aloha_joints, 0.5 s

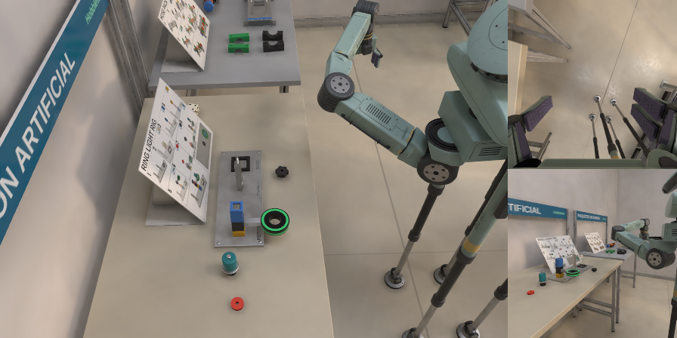R joints 30 107 78 88 73 97 -45, 338 -535 990, -5 -8 -100, -97 -23 6, 120. Torso joints 618. Camera 777 833 1979, -1 -67 -74, -100 6 -4
[0.521, 1.875, 1.366, 1.539, 1.268, 1.686, -0.786, 1.00, 0.618]

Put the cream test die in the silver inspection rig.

[0.522, 1.875, 1.366, 1.539, 1.268, 1.686, -0.785, 1.00, 0.618]
